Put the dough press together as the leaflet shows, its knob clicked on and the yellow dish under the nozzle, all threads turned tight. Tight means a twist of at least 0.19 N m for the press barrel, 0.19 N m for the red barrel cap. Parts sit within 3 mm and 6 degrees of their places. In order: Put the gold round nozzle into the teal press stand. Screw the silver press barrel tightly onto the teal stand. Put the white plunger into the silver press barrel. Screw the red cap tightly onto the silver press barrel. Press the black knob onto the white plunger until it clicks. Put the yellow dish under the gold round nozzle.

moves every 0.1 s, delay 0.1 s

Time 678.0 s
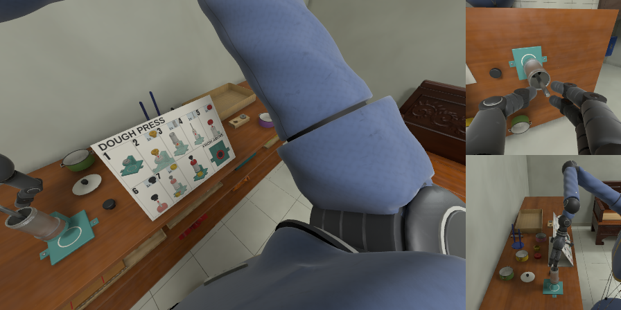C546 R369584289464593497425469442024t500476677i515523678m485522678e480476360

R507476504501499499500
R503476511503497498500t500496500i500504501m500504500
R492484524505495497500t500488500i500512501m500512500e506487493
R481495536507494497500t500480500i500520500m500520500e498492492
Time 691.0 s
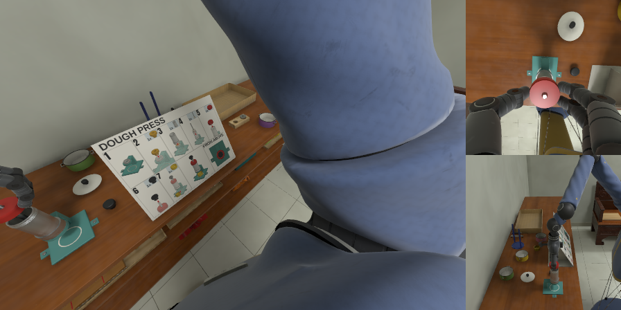C546 R367585288500600500571500571049t500464676i515536678m485537678e468448314

R501512499
R501509499
R501507499
R501505499
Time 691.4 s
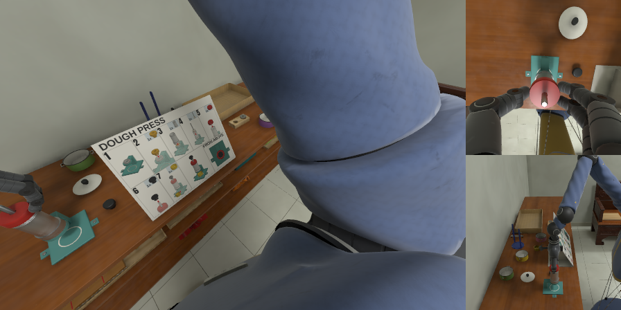C546 R368592288500600500571500571049t500464676i515535678m485537678e465451315

R500503499
hold
hold
R500503499500522500500
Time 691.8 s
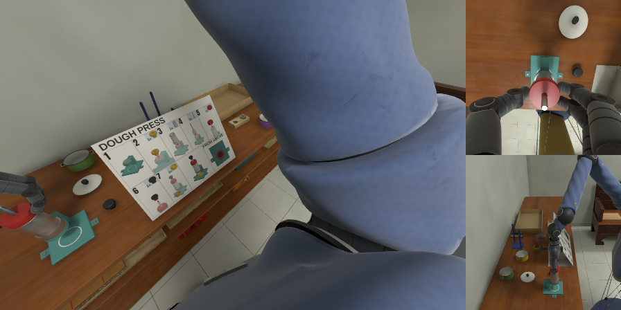C546 R368592288500600500571500571049t500464676i515535678m485536678e465451315

R500502500500544500500e496515521
R500502500499551500500
R500502499499552500500
R500502499500552500500e495519523
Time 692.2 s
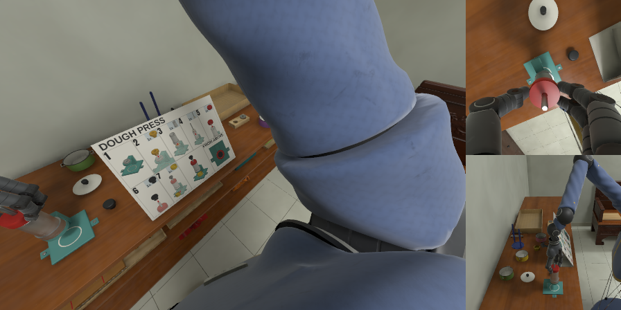C546 R368592288500600499600500507049t500464676i515535678m485536678e464458325

R500502499500552500500
R500502499500552500500e495520520
R500502499500552500500
R500502498500552500500
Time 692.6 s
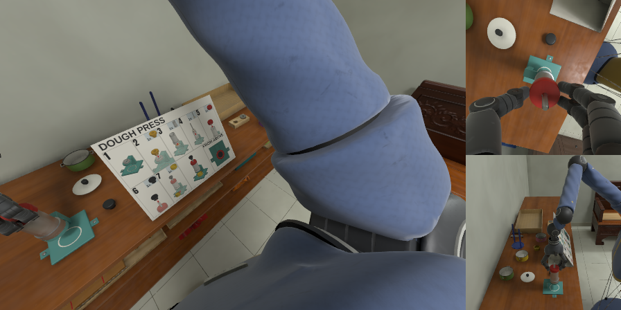C546 R368592288500600499582500443049t500464676i515535678m485536678e463463332

R500502498500551500500e493520517
R500502498500550500500
R500502498500550500500
R500502498500550500500e494520512
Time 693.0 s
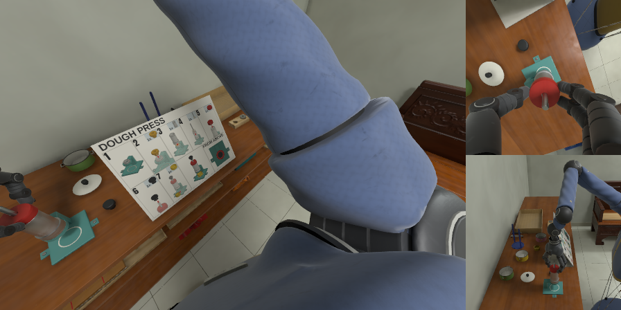C546 R368593288499600499519500402049t500464676i515535678m485536678e461471339

R499502498500550500500
R499502498500550500500
R499502498500550500500e493519510
R499502498500550499500
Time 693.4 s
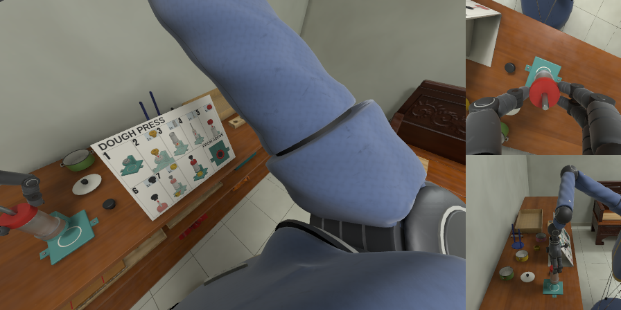C546 R369592288499600500439499421049t500464676i515535678m485536678e459480346

R499502498500550499500
R499502498500550500500e494517508
R499502499500550500500
R499502499500550500500
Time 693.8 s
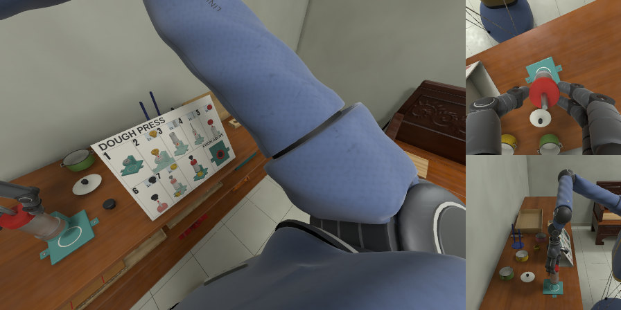C546 R369593288500600500401500483049t500464676i515535678m485536678e456488349

R499502499500541500500e495514505
R499502499500521500500
hold
hold
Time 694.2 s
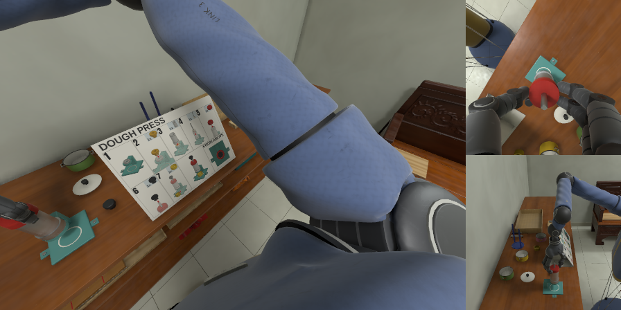C546 R369593287500600500402500520049t500464676i515535678m485536678e456491351

Rt500514497i500491498m500490498e500497498
Rt500505499i500496499m500496499e501492495
R500502500501499500500t500499500i500501500m500501500e502491495
R500501500500495500500t500498500i500502500m500502500e502490495
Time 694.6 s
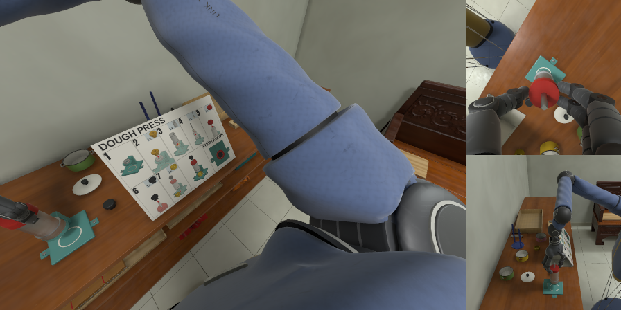C546 R369593288500600500402500520051t500462676i515535678m485536678e456487349

R500501500500478500500t500497500i500503500m500503500e503488494
R500501499500460500500t500497500i500503500m500504500
R500499499500452500500i500503500m500502500e504485492
R500498499500450500500
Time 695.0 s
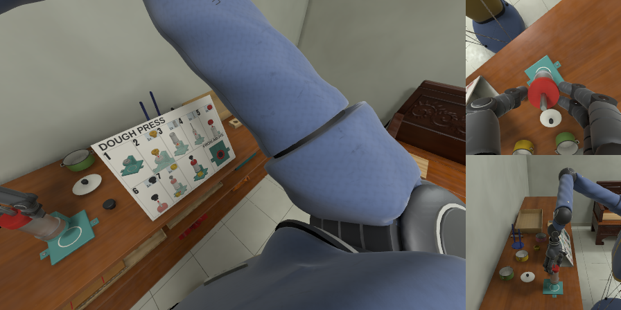C546 R369593288500600500405500469058t500459677i515538678m485539678e458481345

R501498499500450501500
R500500500500451501500m500501500e505484490
R500499501501452500500
R500498499500455500500e502493494
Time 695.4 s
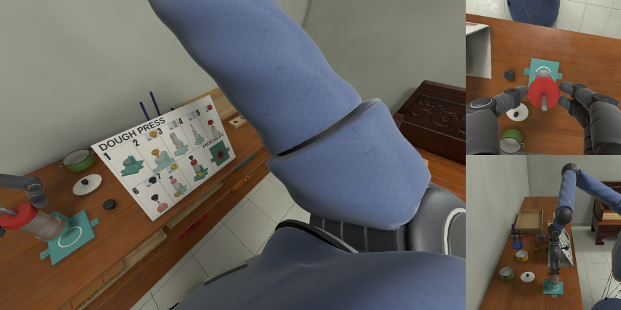C546 R368593288500600500452500413059t500459677i515539678m485540678e460473340

R500499499500457500500i500501500
R499499500500456500500
R500498499500453500500
R500499498500451500500e504484486
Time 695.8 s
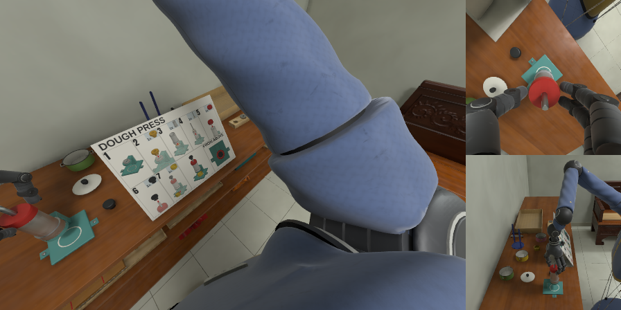C546 R368593288500600500509500400059t500459677i515540678m485540678e461471338

R500499498500450501500
R500499498500450501500e503483483
R500500499500449500500
R500499499501448500500
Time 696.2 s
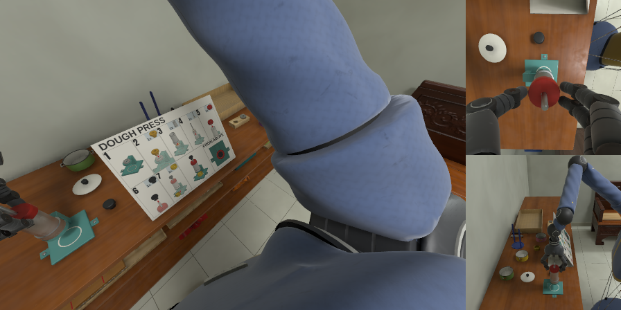C546 R368593288500600500575500434059t500459677i515540678m485540678e463463331

R500499499500448501500e503484480
R500499498500449500500
R501499498500449500500
R500499498500449501500
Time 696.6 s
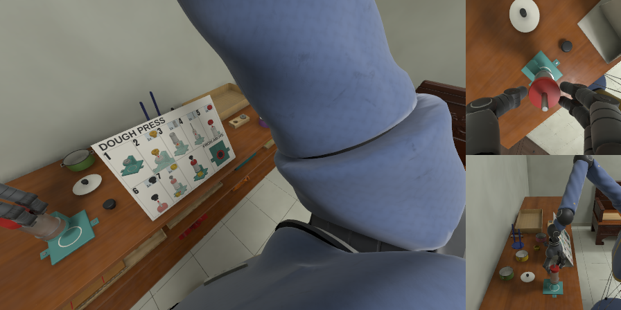C546 R368593288500600500599500517059t500459677i515540678m485540678e464454319

R500499499500453501500
R501498499500456500500e500497495
R501499499500458500500e499502503
R501499499500459500500e499505507
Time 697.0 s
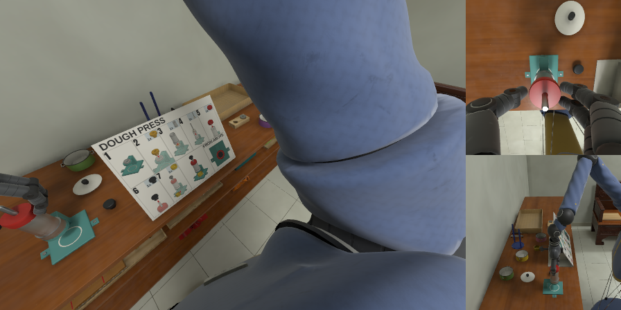C546 R368593288500600500565500576059t500459677i515540678m485540678e465451315

R501499499500458500500t500503500i500497500m500497500e499502501
R501499499500458500500t500505500i500496500m500496500e499501500
R501499498500458500500i500496500m500496500e499500500
R501499498500465500500t500505500i500496500m500500501e499503504
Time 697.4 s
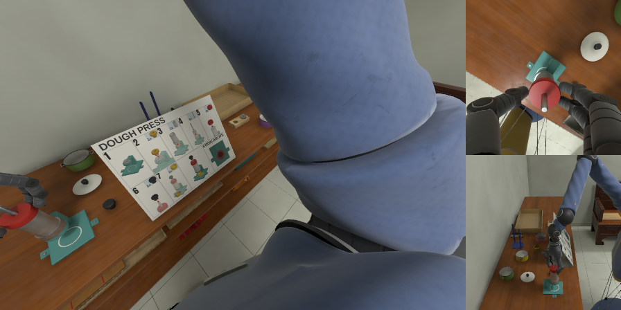C546 R368593287500600499507501600053t500462677i515538678m485538678e465451315

R500499499500481500500t500505500i500501500e498506509
R500499499500494500500t500504499i500497500m500496500e498507509
R500499499500498500500t500510498i500492499m500490498
R500499500500507500500t500515496i500487498m500486497
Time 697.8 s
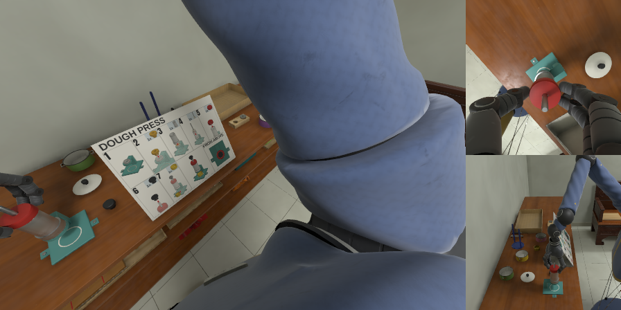C546 R368593287500600499488501599051t500464677i515537678m485538678e465452317

R500499499500528500500t500515496
R500499499500544500500t500517495i500487497m500486497
R500499500500550500500
R500499499500551500500
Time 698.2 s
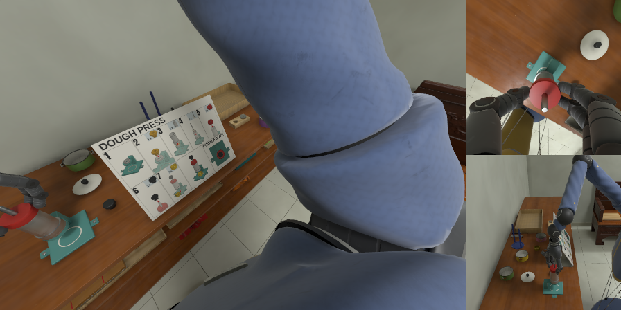C546 R368593287500600499534501594050t500465677i515536678m485537678e464456323

R500499499500551500500
R500499499500551500500e495517517
R501499499500551500500
R501499499500550500500
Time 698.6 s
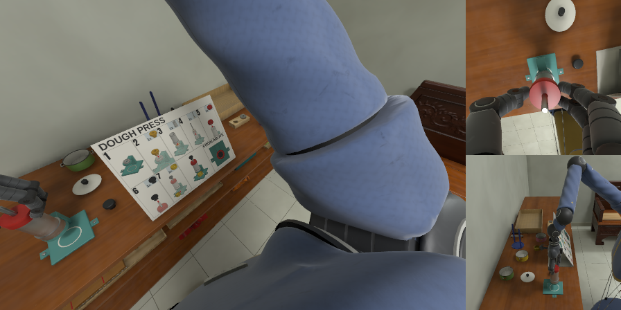C546 R368593288500600499591501542049t500465676i515536678m485537678e462464332

R501499499500550500500
R501499498500551500500
R500498498500548500500e495515510
R500498498500544500500e497507504
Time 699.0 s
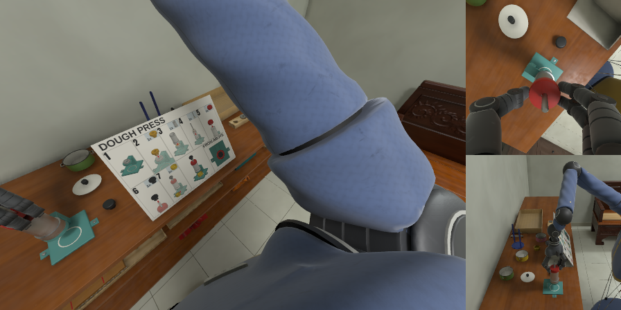C546 R368593288499600500592500460049t500465676i515536678m485537678e460473340

R500499498500544500500
R500499498499546500500e496515510
R500498498499547500500
R500498498500548500500
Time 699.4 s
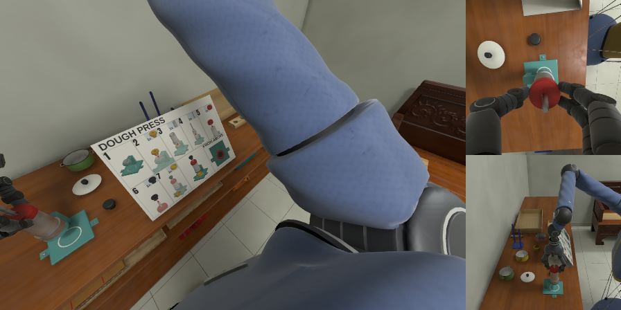C546 R368593288500600500545500410049t500464676i515536678m485536678e459479344

R500498498500549500500
R500499497500549500500e495516509
R500498497500548500500
R499498498500548500500
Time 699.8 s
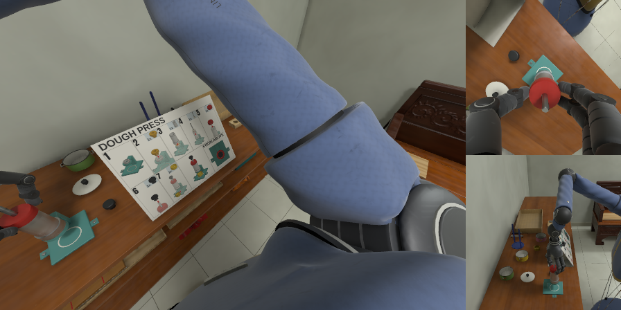C546 R369594288500600500481500402049t500464676i515536678m485536678e458484347

R499498498500548500500
R499498498500547500500e496514506
R499498498500545500500e501498499
R499498498500544500500e502494497
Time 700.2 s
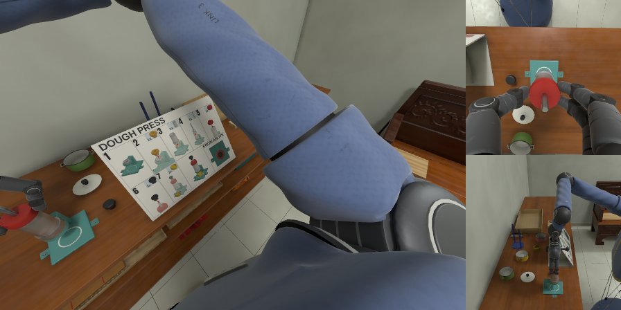C546 R369594288500600500416500446049t500464676i515536678m485536678e456490350

R499498498500545501500
R499498498500547501500e498510506
R499498499499546500500e499503502
R499498499500544500500
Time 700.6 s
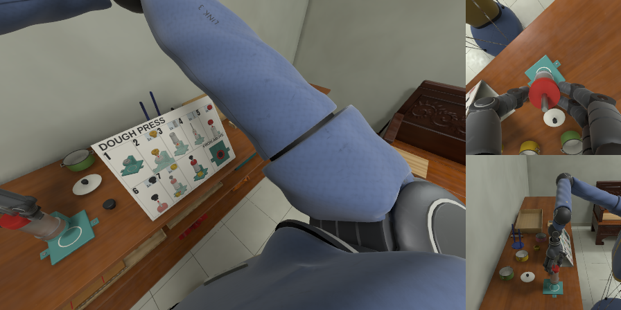C546 R369594287500600500401501512049t500464676i515536678m485536678e455492351

R499498499500536500500
R499498499500519501500
hold
hold
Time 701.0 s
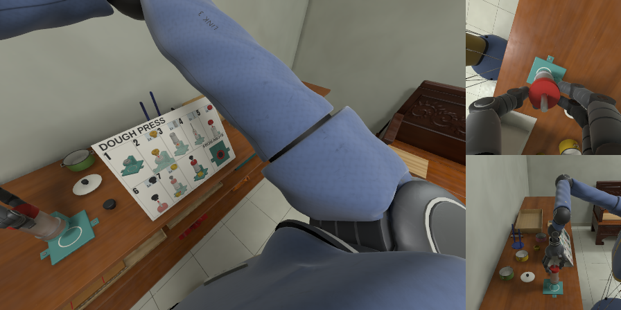C546 R369594287500600500410500544049t500464676i515535678m485536678e455494352

Rt500514496i500490498m500489497e502492496
R500498499500499500500t500506499i500496499m500495499e504486494
R500498499500498500500t500499500i500501500m500501500e503487494
R500498499500495500500t500498500i500502500m500502500e503489495
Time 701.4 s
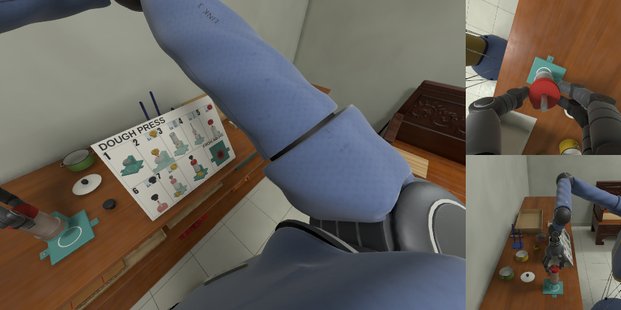C546 R369594287501600500410501543051t500463677i515536678m485537678e456490350

R500498500500479501500t500497500i500503500m500503500e504488495
R500499500500461501500t500497500i500503500m500503500
R501499500500453500500i500502500
R501499499501451500500e504484491
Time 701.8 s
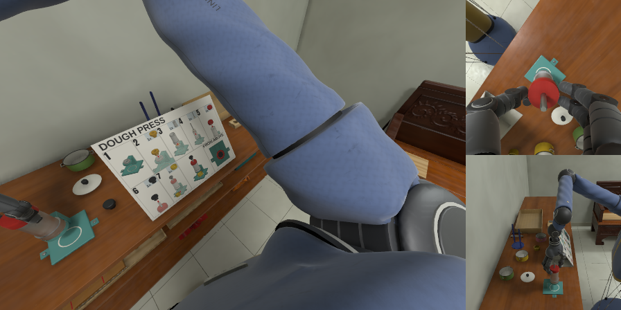C546 R369593288500600500400500495058t500459677i515539678m485540678e457484347

R500499499501452500500t500499500
R500499499500452500500i500501500e504484490
R500499500500453500500
R500498500500455500500
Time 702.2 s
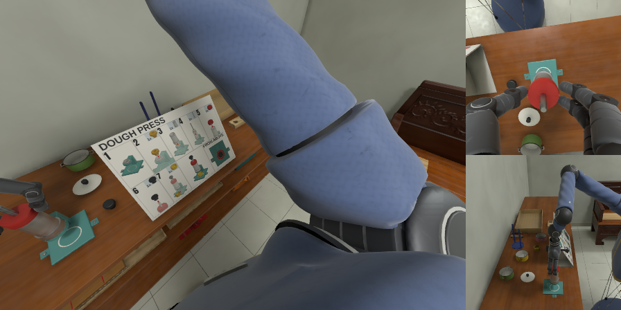C546 R369594288500600500429500430059t500459677i515540678m485540678e459476342

R500499500500457500500
R499499499500455500500
R500499499500452500500
R500499499500450500500
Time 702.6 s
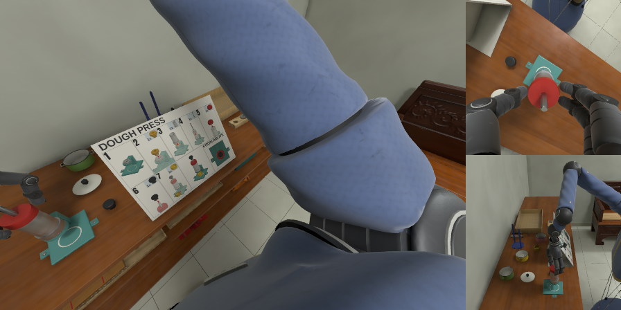C546 R368594288500600500491500400059t500459677i515540678m485540678e461471338

R500499499500450501500
R499499499500450501500
R500499499500450500500e503483483
R500499498500449500500
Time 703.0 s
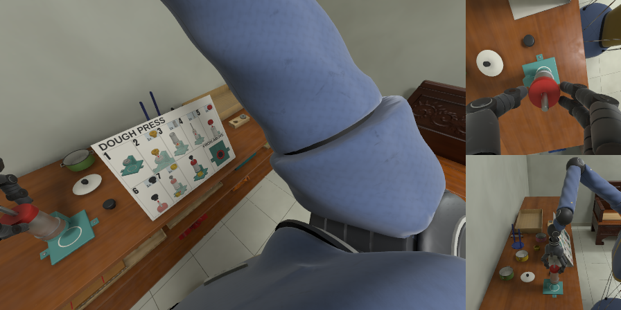C546 R368594288500600500562500422059t500459677i515540678m485540678e462464331

R500498498500449500500
R500499499500450500500e503484480
R500499499500450501500
R501499498500449501500
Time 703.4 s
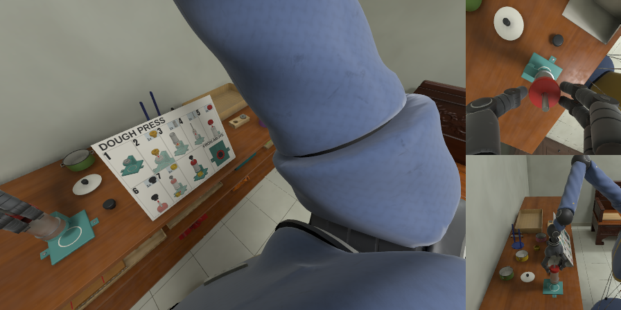C546 R368594288500600500599500488059t500459677i515540678m485540678e464456322

R501499498500449500500
R500498499500450500500
R500498499500454501500e501494490
R501499499500458501500e500501502
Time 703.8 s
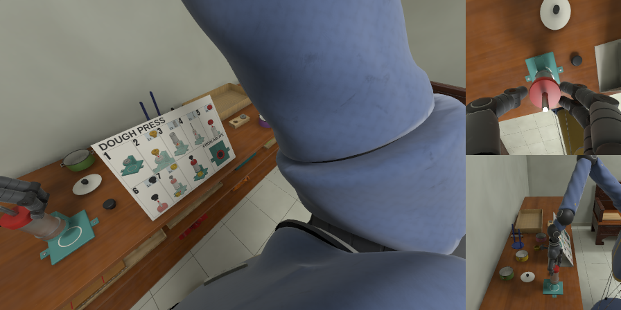C546 R368593288500600500581500559059t500459677i515540678m485540678e465451315

R501499499500460500500e499504507
R501499499500460500500e499503504
R501499498500460500500t500505500i500495500m500495500e499501500
R501499498500460500500e499501501
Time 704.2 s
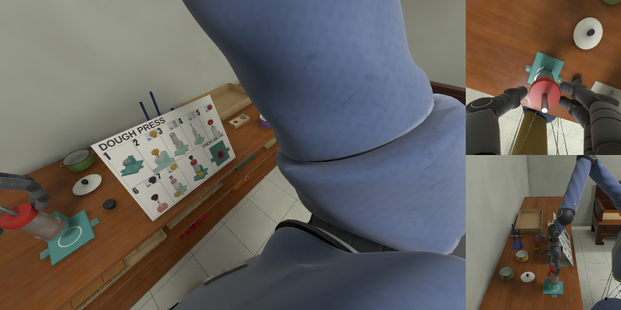C546 R368593287500600499532501595058t500459677i515539678m485540678e465451315

R501499499501459500500t500505500m500495500e499500499
R501499499500470500500t500505500i500501500m500501500e499502502
R500499499500486500500t500503499i500498499m500498499e499506508
Rt500509498i500493499m500492499
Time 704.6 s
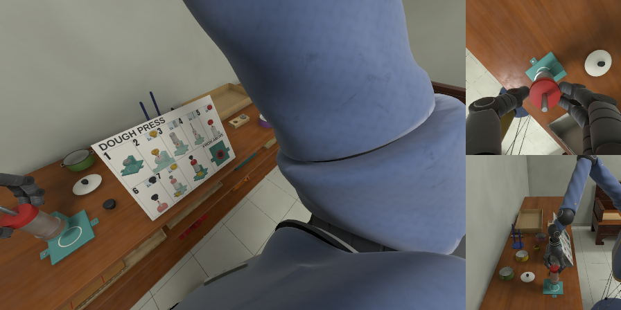C546 R368593287500600500489500599053t500464677i515538678m485539678e465452317

R500499499500499500500t500514496i500487498m500487497
R500499499500513500500t500516496m500486498
R500499499500534500500i500488497m500486497
R500499499500547500500t500516496i500488498
